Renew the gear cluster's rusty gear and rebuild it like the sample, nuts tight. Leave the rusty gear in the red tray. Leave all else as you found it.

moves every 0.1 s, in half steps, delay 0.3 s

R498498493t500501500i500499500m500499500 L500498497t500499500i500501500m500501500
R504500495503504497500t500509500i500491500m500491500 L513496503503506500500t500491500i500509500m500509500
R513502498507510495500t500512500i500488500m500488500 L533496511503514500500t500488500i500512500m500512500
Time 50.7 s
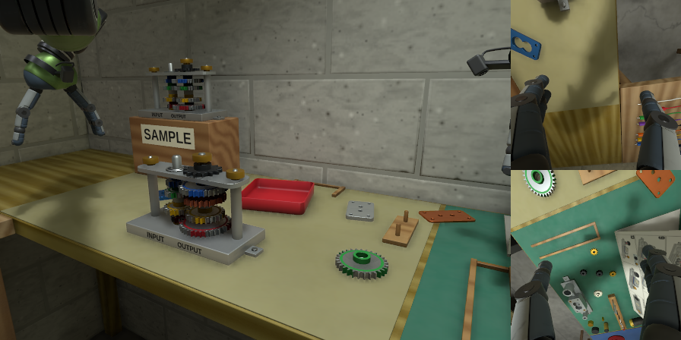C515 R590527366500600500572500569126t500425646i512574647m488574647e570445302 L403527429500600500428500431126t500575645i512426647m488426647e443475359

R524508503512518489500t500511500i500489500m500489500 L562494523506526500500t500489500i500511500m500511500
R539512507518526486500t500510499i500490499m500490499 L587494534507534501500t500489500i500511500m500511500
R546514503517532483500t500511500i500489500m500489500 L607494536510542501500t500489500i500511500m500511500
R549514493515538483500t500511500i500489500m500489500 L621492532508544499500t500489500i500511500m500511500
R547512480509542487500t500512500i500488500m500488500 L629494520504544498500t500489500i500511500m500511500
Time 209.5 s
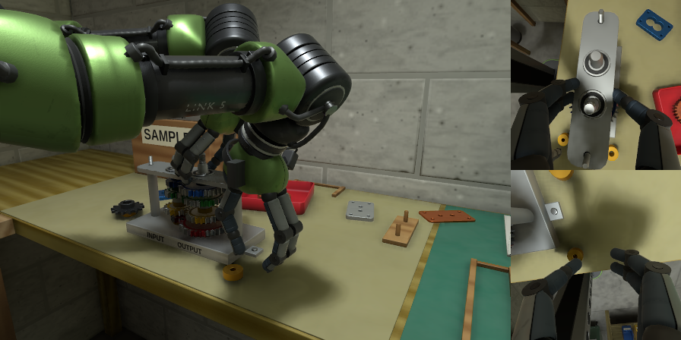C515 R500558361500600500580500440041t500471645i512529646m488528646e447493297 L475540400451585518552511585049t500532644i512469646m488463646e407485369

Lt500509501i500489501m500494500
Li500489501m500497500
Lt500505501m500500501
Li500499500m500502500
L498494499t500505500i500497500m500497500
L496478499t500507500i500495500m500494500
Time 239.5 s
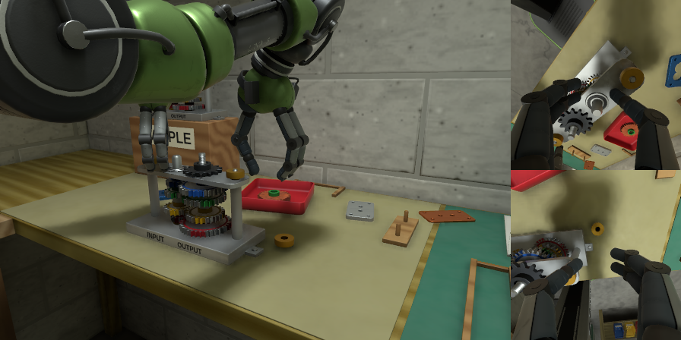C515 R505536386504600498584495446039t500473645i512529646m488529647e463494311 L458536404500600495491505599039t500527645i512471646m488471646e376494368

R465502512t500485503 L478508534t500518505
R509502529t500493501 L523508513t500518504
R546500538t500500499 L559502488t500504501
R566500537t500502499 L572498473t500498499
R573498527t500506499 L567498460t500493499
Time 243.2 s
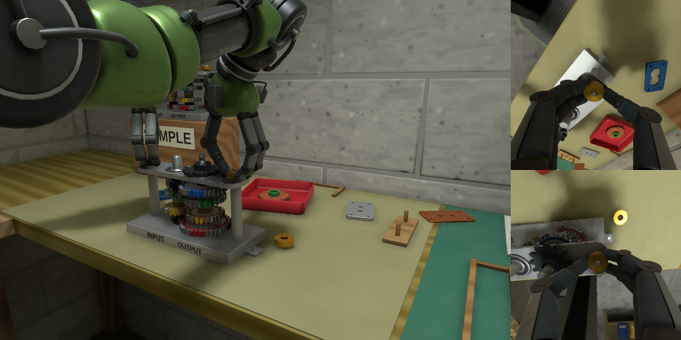C515 R492537389501600500585499447019t500483644i512519646m488518646e460495308 L451537415500600500491500600019t500517643i512481646m488482645e373494368

R500498500500526500500 L498498499501526498500
R501496498500528500500 L498498499500528500500
R501496498500528500500 L498498499500528500500
R501496498502530501500 L498498499500528500500
R501496498503530500500 L498498499501528498500
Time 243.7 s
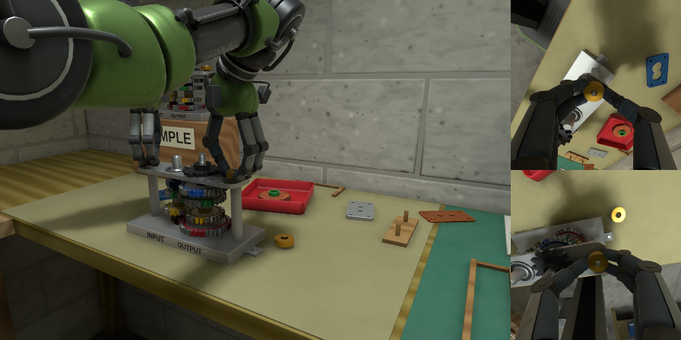C515 R492537389500600500578500437019t500483644i512519646m488518646e459495306 L451537415500600500502500600019t500517643i512481646m488483645e371494368

R501496498501530498500 L498498499503528500500
R501498498501530498500 L498498499503530500500
R501496498500530500500 L498498499503530500500
R501496498500530500500 L498498499501530498500
R501496498500528500500 L498498499500528500500
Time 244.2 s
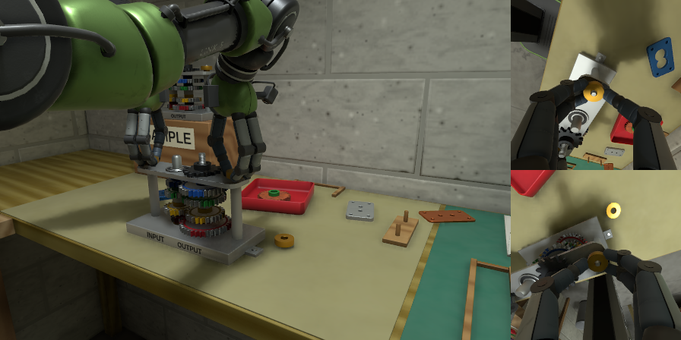C515 R492537389500600500562500422019t500482644i512519646m488518646e456494303 L451537415500600500523500597019t500517643i512481646m488482645e368494367

R501498498502524501500 L498498499500524500500
R500498497502518501500 L498498499501518498500
R498498496500512500500 L498498499501512498500
Lt500470483i500529486
R497498497
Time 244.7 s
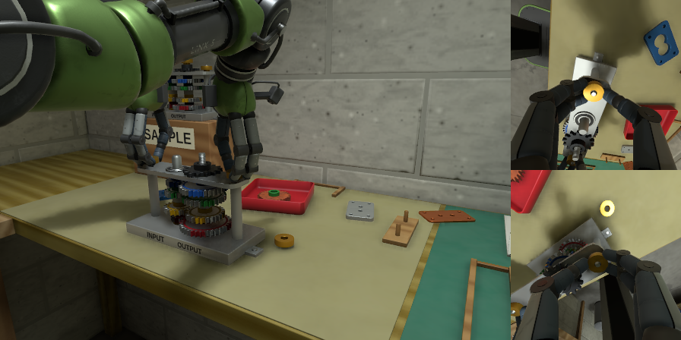C515 R492537389500600500548500412019t500483644i512517645m488519646e455494301 L452537415499600500540501592019t500517643i512480646m488483645e366495366

hold
hold
L498498499500500500500
hold
hold
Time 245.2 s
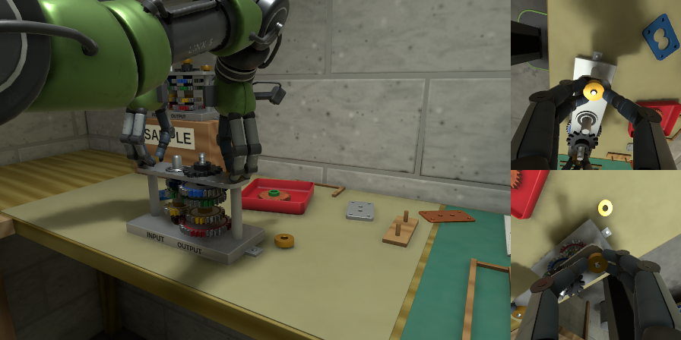C515 R492537389500600500544500410018t500482644i512517645m488519646e455494300 L452537415500600500544500590018t500517643i512480646m488484645e366495366

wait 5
Rt500522489i500483493m500480492 Lt500478490i500522491m500517493
Rt500507497i500495498m500494498 Lt500493497i500507498m500505498
Rt500499500i500501500m500501500 Lt500501500i500499500m500499500
Rt500498500i500502500m500502500 Lt500502500i500498500m500498500
Rt500497500i500503500m500503500 Lt500503500i500497500m500497500
Rt500496500i500504500m500504500 Lt500504500i500496500m500496500
Rt500494500i500506500m500505500 Lt500507501i500496500m500493500
R498498499t500495501 Li500498500m500493500
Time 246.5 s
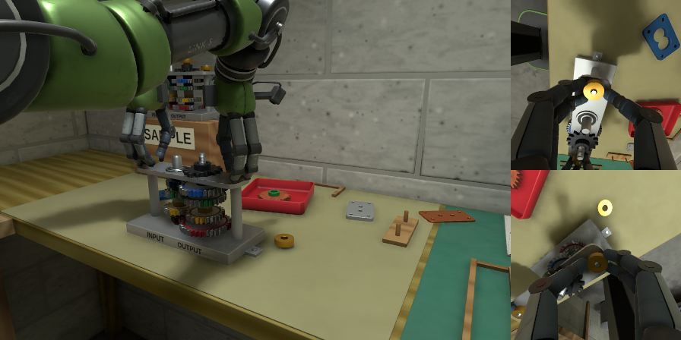C515 R492537389500600500544500410023t500480644i512519646m488521646e455494300 L452537415500600500544500590023t500519644i512477646m488482646e366495366

hold
Lt500502501m500498501
R498498499500498500500t500499501i500501501 L498500499500498500500
R498498499500490500500 L496500499500492500500
R498498499500482500500 L494500500501482498500
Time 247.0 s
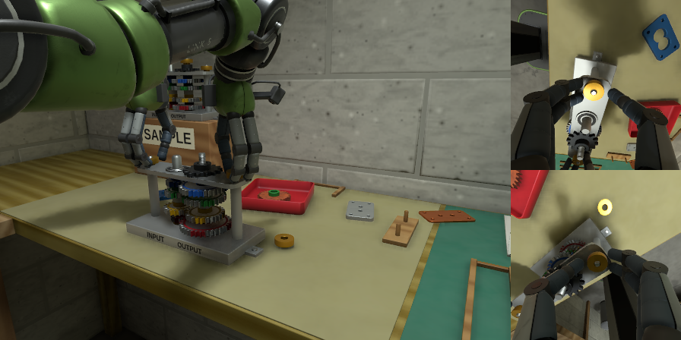C515 R492537389500600500543500410035t500474645i512526646m488526646e455494300 L452537415500600500544500590036t500526645i512474646m488474646e366495366

R498500499503470500500 L494500500503470500500
R498500499500462500500 L497500500503462500500
R498500499500454500500 L498500499500456500500
R498498499500452500500 L500500500500452500500
R498498499500452500500 L500500500500452500500
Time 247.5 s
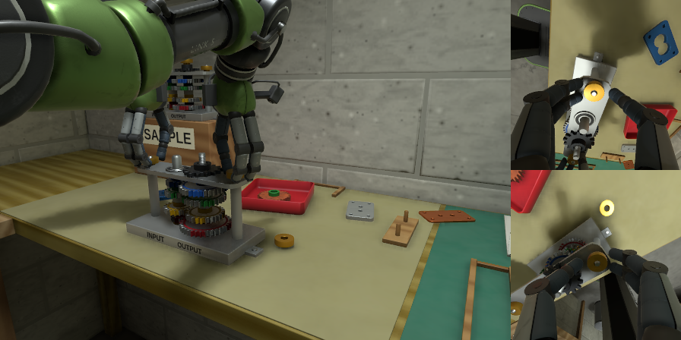C515 R492537389500600500551500414037t500472646i512527647m488527646e456494301 L451537415500600500536500593037t500527645i512474646m488473647e366495366

R497500497500456500500 L498500499502454501500
R497498497500462500500t500499500 L497500497500462500500
R497498497500472500500 L498500499500470500500
R498498499500484500500
R498498499500492500500
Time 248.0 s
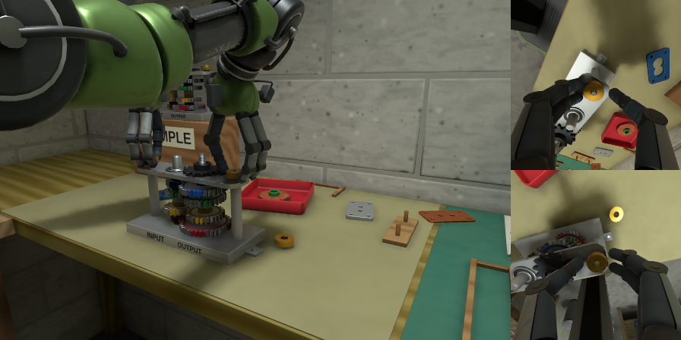C515 R492537389500600500577500436037t500473646i512527647m488527646e459495306 L451537415500600500504500600037t500527645i512474646m488474647e371494368

Rt500499500
hold
hold
Rt500505500i500495500m500496501 Lt500495500i500505500m500505500
Rt500511500i500488500m500489501 Lt500491500i500508500m500508500
